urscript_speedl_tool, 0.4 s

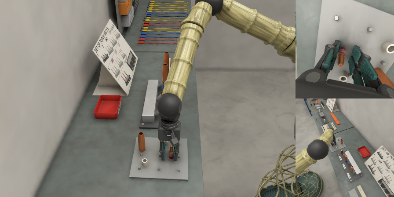R 46 848 825, 0 100 -1, -99 0 10, 33. Base. Camera 879, -3 58 82, 100 5 0

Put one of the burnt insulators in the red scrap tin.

speedl(in_tool([0.000, 0.001, -0.115, 0.00, 0.00, 0.00]), a=5)
rq_move(179)
set_base([0.000, 0.000, 0.000])
